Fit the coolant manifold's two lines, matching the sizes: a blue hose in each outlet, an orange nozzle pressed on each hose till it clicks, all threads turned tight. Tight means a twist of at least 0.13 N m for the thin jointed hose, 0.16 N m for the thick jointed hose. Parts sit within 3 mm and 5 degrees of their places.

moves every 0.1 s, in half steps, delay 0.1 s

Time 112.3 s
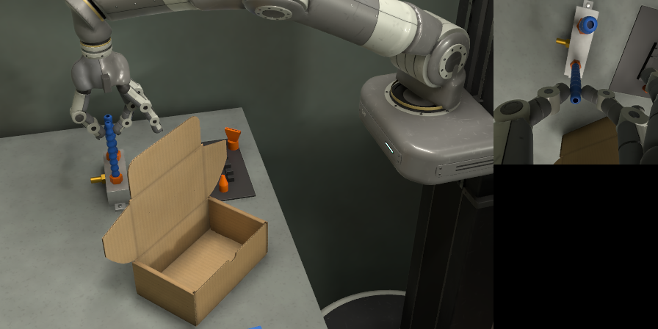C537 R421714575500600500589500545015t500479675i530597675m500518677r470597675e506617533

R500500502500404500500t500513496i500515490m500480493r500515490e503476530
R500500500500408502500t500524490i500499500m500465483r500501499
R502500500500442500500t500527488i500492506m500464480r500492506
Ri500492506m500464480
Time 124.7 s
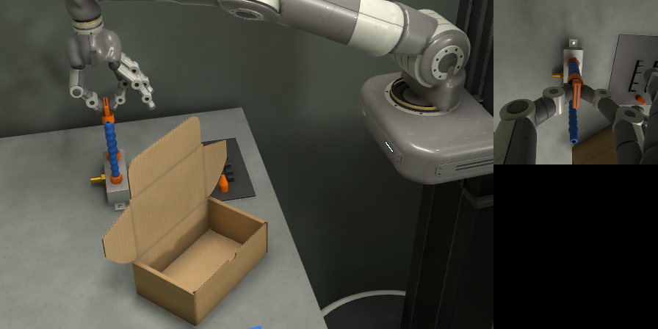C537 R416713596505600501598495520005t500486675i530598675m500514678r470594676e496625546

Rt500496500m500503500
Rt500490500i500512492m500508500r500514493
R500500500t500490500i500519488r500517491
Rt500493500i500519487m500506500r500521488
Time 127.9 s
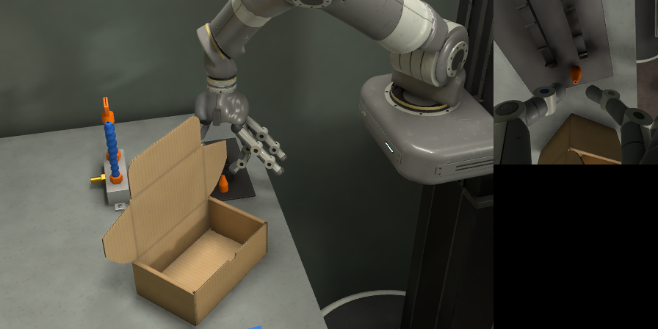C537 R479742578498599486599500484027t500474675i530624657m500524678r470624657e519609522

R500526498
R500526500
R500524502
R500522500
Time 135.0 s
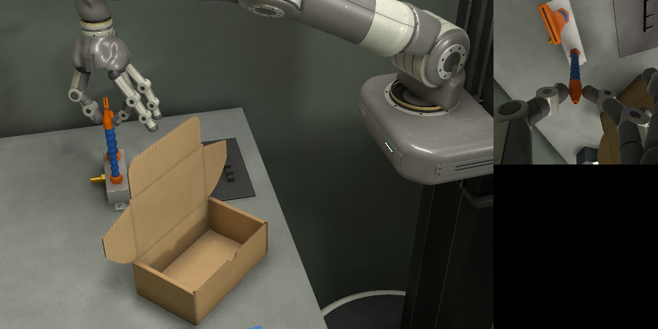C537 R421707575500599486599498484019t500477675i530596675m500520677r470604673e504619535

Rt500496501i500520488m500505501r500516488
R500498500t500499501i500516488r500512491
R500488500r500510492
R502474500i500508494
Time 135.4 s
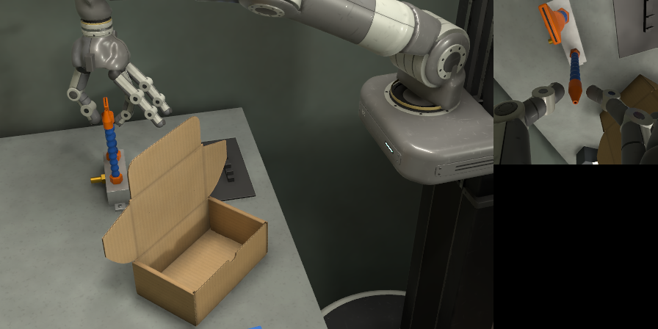C537 R421707575500599486599498484030t500472676i530618662m500525678r470620661e504618535

R506454500i500504497r500503497
R514440500i500502498
R542446499
R570456498i500501499r500504496
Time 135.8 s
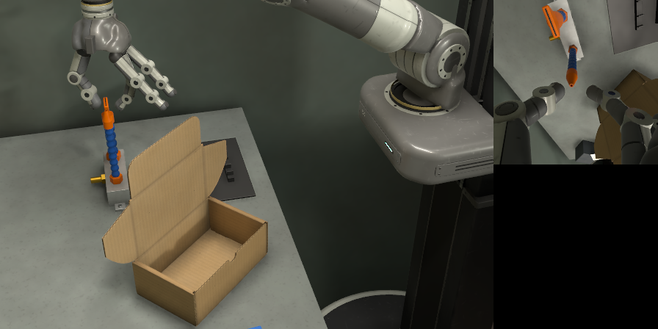C537 R424696575499599486599498484029t500473676i530624658m500525678r470622660e507614536

R586464498e561448474
R588470500
R578476500
R564478500
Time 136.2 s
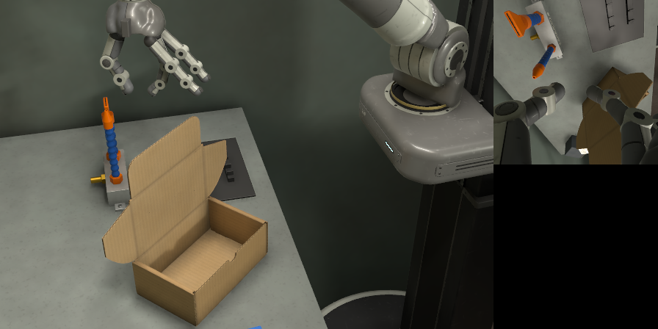C537 R442689575499599486599499484029t500473676i530625657m500525678r470622660e521602530

R546484499
R528492501
R512498500
hold
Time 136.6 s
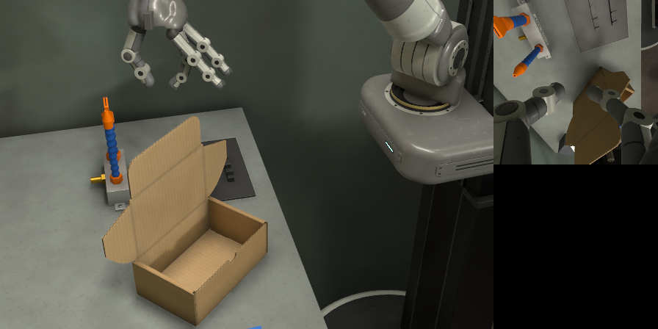C537 R451686575499599486599499484029t500473676i530625657m500525678r470622660e530595529

R500500500500500498500
hold
hold
hold
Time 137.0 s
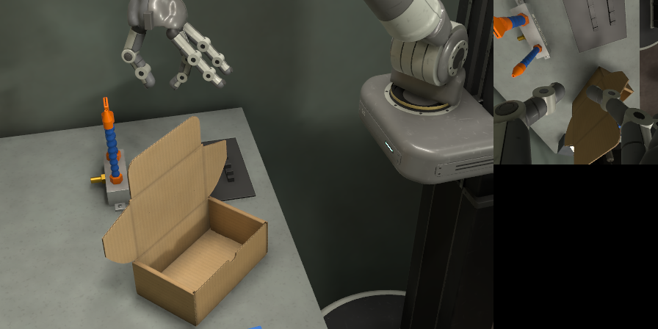C537 R451686575500599486599498484029t500473676i530625657m500525678r470622660e530595529

hold
hold
hold
hold
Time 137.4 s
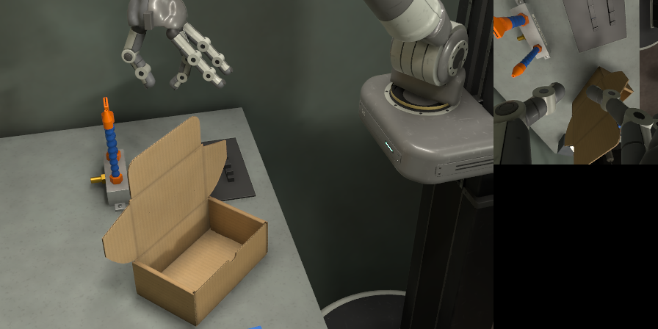C537 R451686575500599486599498484029t500473676i530625657m500525678r470622660e530595529

hold
hold
hold
hold
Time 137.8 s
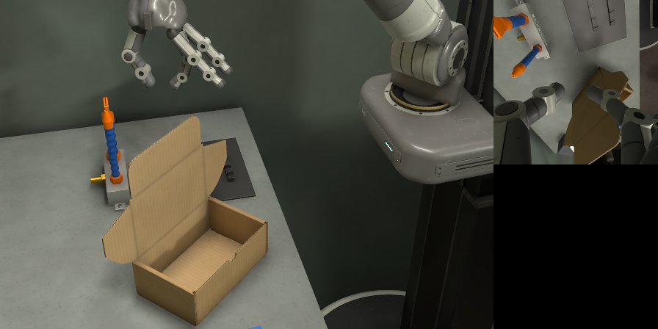C537 R451686575500599486599498484029t500473676i530625657m500525678r470622660e530595529

done
